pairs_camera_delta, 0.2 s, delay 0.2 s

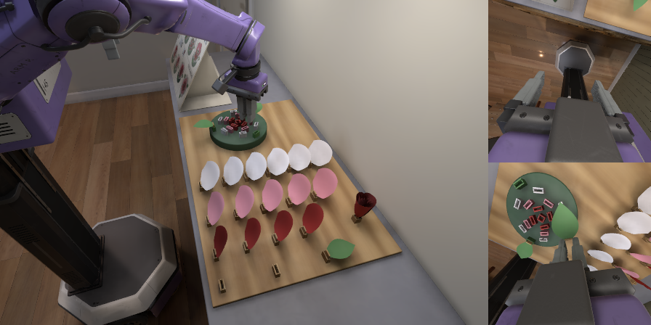R 9 -128 735, 4 67 74, 86 35 -36, 13. L -356 -316 744, 1 71 71, 30 67 -68, 94. Base. Camera 557, -1 -71 -71

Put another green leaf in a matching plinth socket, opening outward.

R: position x=-11 y=-63 z=+93 rotation rx=+0.3 ry=-9.1 rz=-9.3 grip=-3 | L: position x=+0 y=+0 z=+0
